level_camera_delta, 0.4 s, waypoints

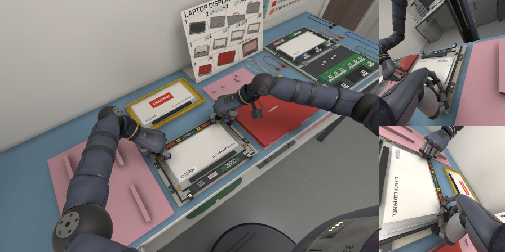R 93 634 465, -5 100 1, -99 -5 12, 4, tips 17 32 107, 24 58 108, 7 45 62, -10 43 56, -22 42 51. L -139 633 314, 5 100 -1, -98 5 19, 4, tips 18 -33 106, 19 -60 108, 7 -45 63, -10 -43 56, -22 -42 51. Base. Camera 634, -4 82 58, 100 5 0

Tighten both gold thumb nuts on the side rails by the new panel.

R498498501499413500501t500500500i496503500m500499509r500498508l501498506 L497499500501413500501t500500500i499498500m500501504r500500503l500501503 B500500500
